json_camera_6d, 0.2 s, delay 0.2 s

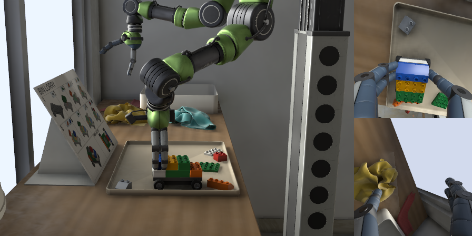R -254 -238 1986, -59 78 23, -77 -62 14, 126, tips 0 -75 146, 12 74 147, -12 74 147. L -48 109 1245, 0 98 20, -10 -20 98, 57, tips 0 36 145, 12 -38 146, -12 -38 146. Base. Camera 453, 1 -98 -22
{"right": {"position": [-0.254, -0.238, 1.986], "rotation": [-0.251, 0.098, -0.963, -0.769, -0.624, 0.136], "gripper": 0.126, "thumb": [0.000, -0.075, 0.146], "index": [0.012, 0.074, 0.147], "middle": [-0.012, 0.074, 0.147]}, "left": {"position": [-0.048, 0.109, 1.245], "rotation": [-0.995, 0.022, -0.093, -0.096, -0.200, 0.975], "gripper": 0.057, "thumb": [0.000, 0.036, 0.145], "index": [0.012, -0.038, 0.146], "middle": [-0.012, -0.038, 0.146]}, "base": [0.000, 0.000, 0.000]}

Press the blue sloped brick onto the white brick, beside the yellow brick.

{"right": {"position": [-0.254, -0.238, 1.986], "rotation": [-0.251, 0.098, -0.963, -0.769, -0.624, 0.137], "gripper": 0.126, "thumb": [0.000, -0.075, 0.146], "index": [0.012, 0.074, 0.147], "middle": [-0.012, 0.074, 0.147]}, "left": {"position": [-0.048, 0.108, 1.245], "rotation": [-0.995, 0.055, -0.086, -0.096, -0.198, 0.975], "gripper": 0.042, "thumb": [0.000, 0.003, 0.134], "index": [0.012, -0.008, 0.139], "middle": [-0.012, -0.008, 0.139]}, "base": [0.000, 0.000, 0.000]}
